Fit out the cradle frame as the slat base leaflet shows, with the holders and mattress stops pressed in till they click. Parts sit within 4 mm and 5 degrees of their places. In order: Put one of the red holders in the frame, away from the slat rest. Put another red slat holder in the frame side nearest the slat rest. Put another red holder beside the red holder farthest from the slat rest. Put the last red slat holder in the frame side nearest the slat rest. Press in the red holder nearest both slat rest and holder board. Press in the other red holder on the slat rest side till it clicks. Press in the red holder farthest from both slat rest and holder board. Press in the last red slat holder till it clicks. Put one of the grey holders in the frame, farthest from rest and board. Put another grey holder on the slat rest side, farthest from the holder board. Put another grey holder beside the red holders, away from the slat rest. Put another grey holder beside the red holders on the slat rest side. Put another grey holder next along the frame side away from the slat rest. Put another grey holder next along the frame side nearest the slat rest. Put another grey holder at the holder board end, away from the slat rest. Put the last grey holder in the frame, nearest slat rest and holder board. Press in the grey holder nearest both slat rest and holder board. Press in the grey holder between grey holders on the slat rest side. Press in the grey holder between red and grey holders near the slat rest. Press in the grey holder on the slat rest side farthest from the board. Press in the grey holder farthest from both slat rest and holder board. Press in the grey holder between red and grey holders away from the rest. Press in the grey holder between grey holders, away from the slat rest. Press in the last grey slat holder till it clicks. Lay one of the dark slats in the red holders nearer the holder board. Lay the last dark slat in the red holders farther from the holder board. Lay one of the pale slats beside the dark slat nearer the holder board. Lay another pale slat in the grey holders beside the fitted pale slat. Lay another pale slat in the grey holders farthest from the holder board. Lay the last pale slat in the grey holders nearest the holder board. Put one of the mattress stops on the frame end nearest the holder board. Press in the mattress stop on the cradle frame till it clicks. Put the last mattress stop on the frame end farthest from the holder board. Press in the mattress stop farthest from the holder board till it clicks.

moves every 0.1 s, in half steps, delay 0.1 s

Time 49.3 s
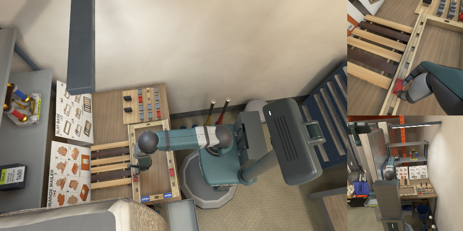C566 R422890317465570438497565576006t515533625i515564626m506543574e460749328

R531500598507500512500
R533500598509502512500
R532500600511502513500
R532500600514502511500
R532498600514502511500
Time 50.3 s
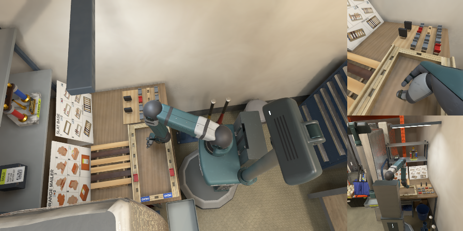C566 R438889369450574456487544589005t515532625i515562626m506543574e463751367

R534498600521502505500
R534498600522502503500
R533500598522504501500
R533500598522504501500
R533498598523504499500
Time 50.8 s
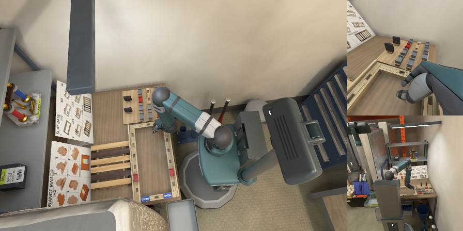C566 R447889396447580472488526596005t515532625i515562626m506543574e472754387

R533498598521502497500
R533498598521502497500
R532500594521504497500
R528510574517502498500
R519520552511502496500
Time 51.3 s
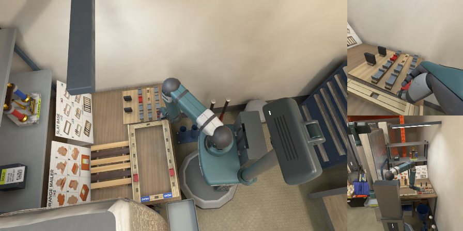C566 R455889421448585489490507599005t515532625i515562626m506543574e483756401

R510516529
R506506510
R504500501502500500500
R502498500
hold
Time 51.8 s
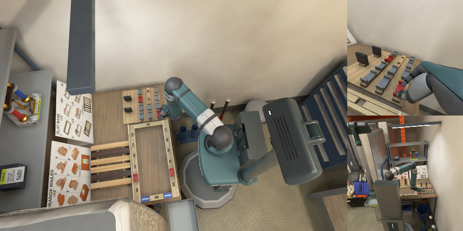C566 R457892426450586493491503600005t515532625i515562626m506543574e487759405

hold
hold
hold
R499500498
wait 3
R496514501
R489530502498500501500
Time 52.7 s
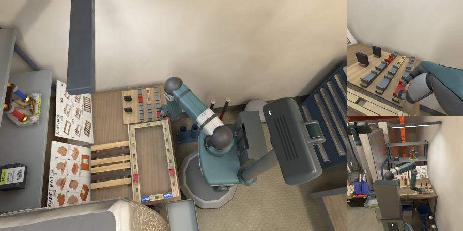C566 R456892426449586493490503600005t515532625i515562626m506543574e487759405

R490538500
R492536500
R496530499
R498524500
R500514500
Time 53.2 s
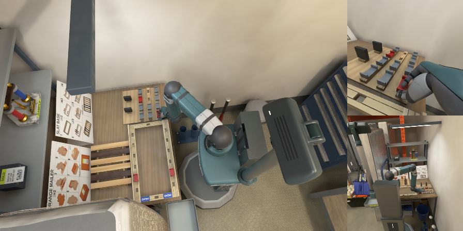C566 R454901426449585492490504599005t515532625i515562626m506543574e485768404

hold
Rt500505500i500495500
hold
Rt500505500i500495500
Rt500500499i501494500
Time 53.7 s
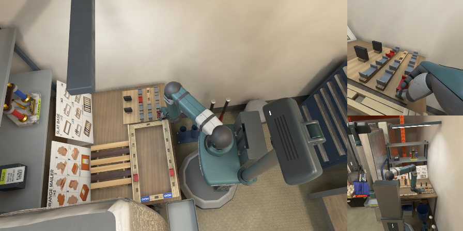C566 R454902427448585492490503599001t515534625i516558626m506543574e485769404

Rt500500499i501493499
Rt500505499i500497499
Rt501509498i501494497m500500498
Rt501510498m501500497
hold
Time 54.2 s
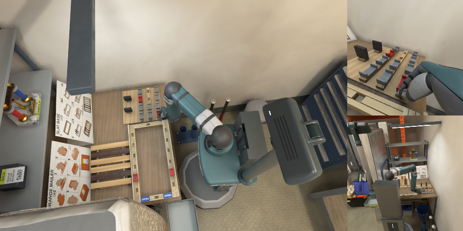C566 R454902426449585492490504599000t515536625i517553625m506543573e485770404

Rm500500497
Rt500507498m500500497
Rm500500497
hold
R500498500m500500497
R500490500
R500484500t500505499m500500497
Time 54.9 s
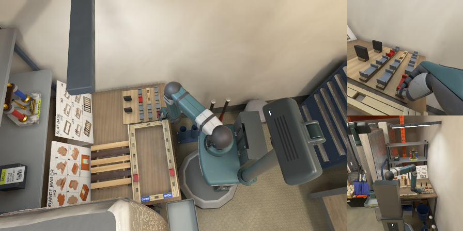C566 R454902426449585492490504599000t515538624i517554625m507543568e485769404

R500480500t500503499i500497499m500501499
R502470490498500500500m500501501
R506456475496500499500m500500502
R511450451492500500500
R519452428486500499500
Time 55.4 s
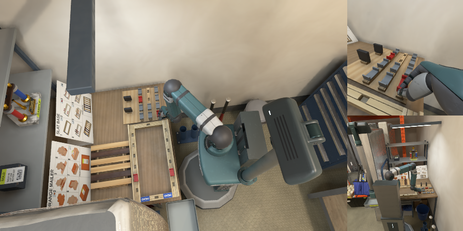C566 R455895424449585490490505599000t515538624i516554625m506544567e485762404

R522460413484500498500
R522472405482500498500i501495499
R523484401482500500500t501505499
R524494399480502499500i501494498m500500499
R524498399480500499500t501507498i501493497m500501498
